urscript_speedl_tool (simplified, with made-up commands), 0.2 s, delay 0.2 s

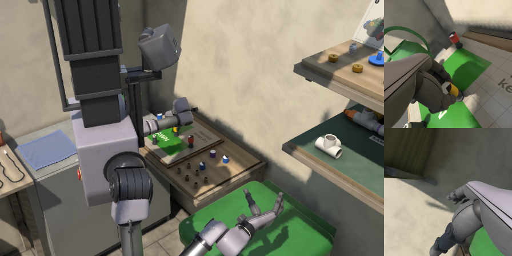R 239 1014 1082, 6 -21 98, 98 19 -2, 96, tips 15 -12 123, 26 105 124, 5 106 125, -16 106 122, -40 102 103. L -78 1297 1890, 0 100 1, 42 1 -91, 20, tips 14 -30 123, 22 -64 125, 5 -65 125, -12 -43 56, -28 -40 51. Base. Camera 1385, 0 57 82, 100 0 0

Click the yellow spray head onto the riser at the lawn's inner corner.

right: speedl(in_tool([0.000, 0.000, 0.000, 0.00, 0.00, 0.00]), a=5)
right: rq_move(0)
right: set_thumb([0.000, 0.000, 0.000])
right: set_index([0.000, 0.000, 0.000])
right: set_middle([0.000, 0.000, 0.000])
right: set_ring([0.000, 0.000, 0.000])
right: set_little([0.000, 0.000, 0.000])
left: speedl(in_tool([0.000, 0.000, 0.000, 0.00, 0.00, 0.00]), a=5)
left: rq_move(195)
left: set_thumb([-0.005, 0.006, 0.000])
left: set_index([0.000, -0.011, 0.001])
left: set_middle([0.000, -0.010, 0.000])
left: set_ring([0.000, 0.000, 0.000])
left: set_little([0.000, 0.000, 0.000])
set_base([0.000, 0.000, 0.00])
